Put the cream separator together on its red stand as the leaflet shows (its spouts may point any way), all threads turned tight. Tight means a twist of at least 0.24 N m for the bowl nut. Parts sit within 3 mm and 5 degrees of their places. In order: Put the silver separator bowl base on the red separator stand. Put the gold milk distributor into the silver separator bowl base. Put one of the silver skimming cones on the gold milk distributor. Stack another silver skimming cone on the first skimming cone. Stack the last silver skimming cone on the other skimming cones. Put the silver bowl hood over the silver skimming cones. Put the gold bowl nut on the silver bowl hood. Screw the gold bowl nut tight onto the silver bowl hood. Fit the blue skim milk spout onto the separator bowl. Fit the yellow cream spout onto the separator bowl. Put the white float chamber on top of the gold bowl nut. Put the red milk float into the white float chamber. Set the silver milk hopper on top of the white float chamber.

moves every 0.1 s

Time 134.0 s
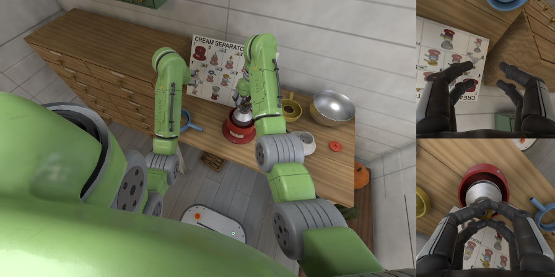C561 R539637366500600500403500478000t522501640i518510646m482508644r482496642e546597295 L474625393500577564400500500042t518529646i518471646m482471647r482529646e465625294

R504502510501521500500t497490505i500497499m500499500r500497502
R505503509501520500500t496492505i500497499m500499501r500496503
R506504508501521500500i500497499m500500501r500496503
R507504508501521499500t496492505i500497499m500501501r500496502
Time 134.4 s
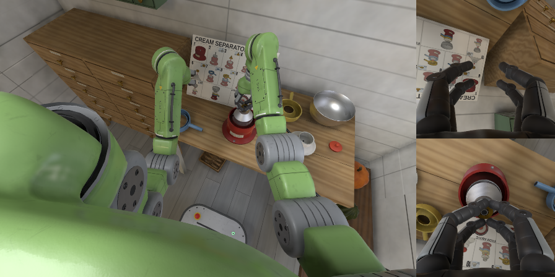C561 R540637367499600499400500507000t522498642i518512647m482508645r482492645e546598295 L474625393500577564400500500042t518529646i518471646m482471647r482529646e465625294

R507504507501521499500i500498499m500502501
R507505507501521499500
R508505507501521499500m500502500r500498500
R509506506501521499500
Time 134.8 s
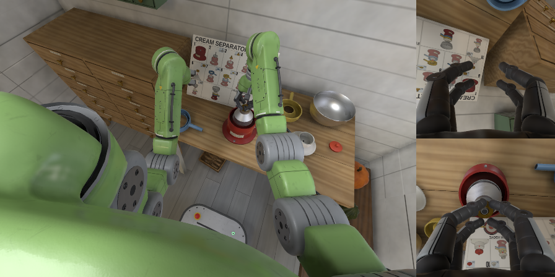C561 R541636367500600499407500536002t522495644i518513647m482510646r482489646e547598296 L474626393501577564400500500042t518529646i518471646m482471647r482529646e465625294

R510506504501521499500t496495503i500497499
R510507504501521499500e503503497 Le500501500
R510507503501520499500e503502496
R509507502501515499500i500498500m500501501r500499501
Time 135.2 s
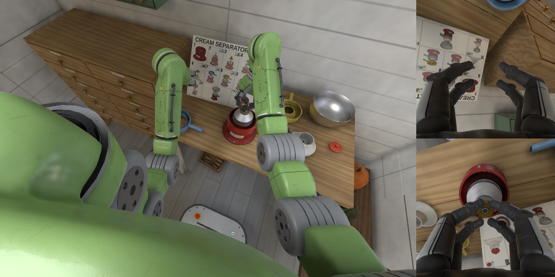C561 R542637366499600499421500561006t521491645i518513646m482510646r482489646e548599295 L474627393501577564400500500042t518529646i518471646m482471647r482529646e466626293

R509507502501510499500
R509507502501508499500
R509507502501508499500
R509507502501507498500
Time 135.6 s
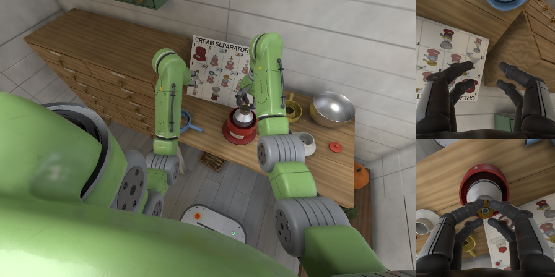C561 R543637366498600499428499570007t520490646i518513647m482511647r482488647e548599294 L474627393501577564400500500042t518529646i518471646m482471647r482529646e466626293

R508508502501507498500
R508508501501507498500
R508508501500507498500
R508508500500507498500
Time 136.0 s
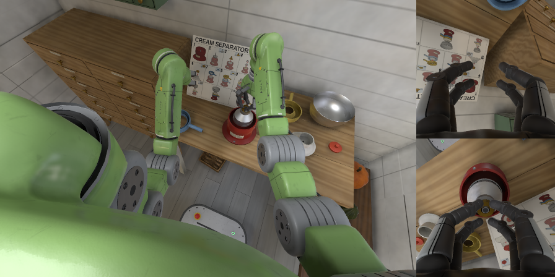C561 R543637366499600499435500576009t520489646i518514647m482511647r482488647e548600294 L474627393501577564400500500042t518529646i518471646m482471647r482529646e466626293

R508508500500508499500
R508508500501508499500
R508508500501508498500
R502501501500498500500
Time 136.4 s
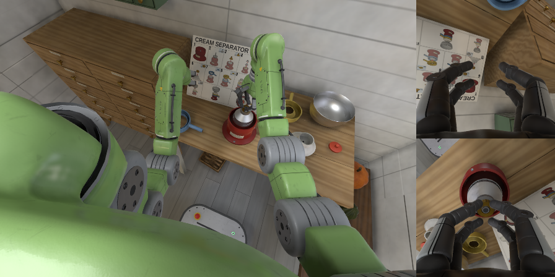C561 R543637366498600500443499582010t520489646i518515647m482511647r482488647e549600294 L474627393501577564400500500042t518529646i518471646m482471647r482529646e466626293

R501501501
R502502501500497500500
hold
hold
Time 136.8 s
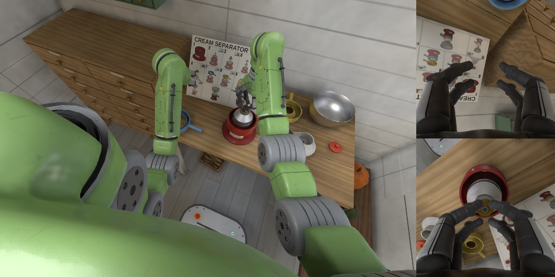C561 R542636365497600499439499579009t519488647i518513647m482511647r482488647e548599293 L474627392500577564400500500042t518529646i518471646m482471647r482529646e465626292

R502501498t499501500i500499500m500501500r500499500
R501500498t499495500i500504500m500507500r500494500
R500499498t499487500i500511500m500514500r500487500
R500498497501499499500t499484500i500514500m500515500r500486500e499496497 Le500501500
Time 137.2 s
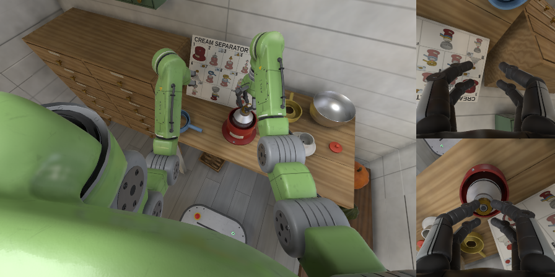C561 R542636365498600499439500579022t519481647i518519647m482519647r482480647e547599292 L473627392500577564400500500042t518529646i518471646m482471647r482529646e465626292

R500497498502492499500t500486500r500489500e499494496 Le500502501
R501496500503483498500t500494500
R502497501505475497500
R502496503507469497500t500501500
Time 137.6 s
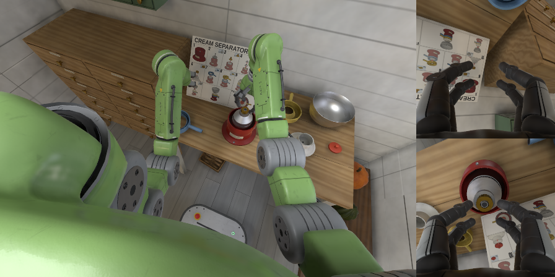C561 R543636365501600504420498559040t518471647i518528647m482527647r482472647e547599290 L473628392500577564400500500042t518529646i518471646m482471647r482529646e465628292

R500497502507467497500
R499497501507467496500
R497498500507468496500
R497498499506470497500
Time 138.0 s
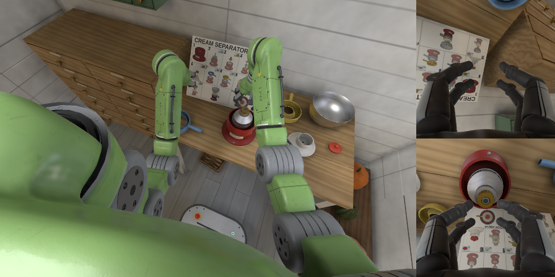C561 R542635367501599515401499516040t518472647i518528647m482528647r482472647e546602287 L473628392500577564400500500042t518529646i518471646m482471647r482529646e465628292

R497499498505475498500
R498499498504481498500
R499499498502490499500
hold
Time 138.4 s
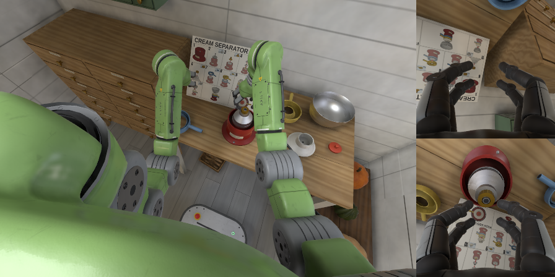C561 R541635367500598519400501493040t518472647i518528647m482528647r482472647e546605284 L473628392500577564400500500042t518529646i518471646m482471647r482529646e465628292

hold
R501500498500500500500
hold
Le501506506
R500503499
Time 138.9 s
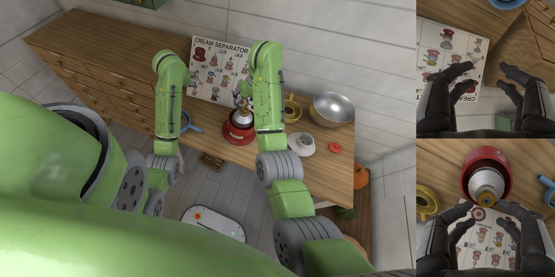C561 R541634367500598519400501492040t518472647i518528647m482528647r482472647e546604284 L473627392500577564400500500042t518529646i518471646m482471647r482529646e465628292

R500508499
R500509499
R500510498
R500506498
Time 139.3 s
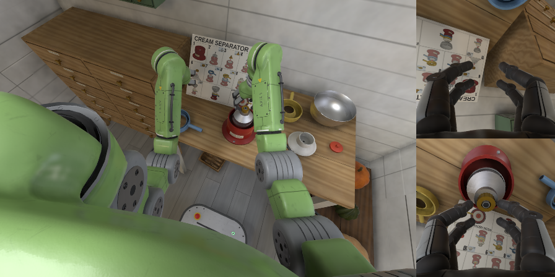C561 R541637367500598519400501493040t518472647i518528647m482528647r482472647e546606284 L473626392500577564400500500042t518529646i518471646m482471647r482529646e465627293

hold
hold
Rt500503500i500496500m500497500r500503500
Rt500509500i500490500m500492500r500508500
R500498498t500513500i500487500m500488500r500512500
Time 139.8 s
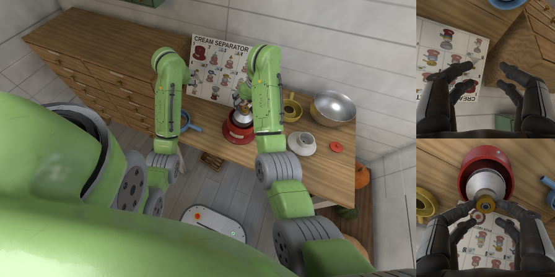C561 R540637367500598519400501493031t518477647i518524648m482524647r482476647e546606284 L473626392500577564400500500042t518529646i518471646m482471647r482529646e465627293

Rt500512500i500499499m500488500r500512500
Rt500506497i500490496m500492497r500508497
Rt500519490i500469485m500477488r500523488
Rt500529483i500453472m500465476r500535476
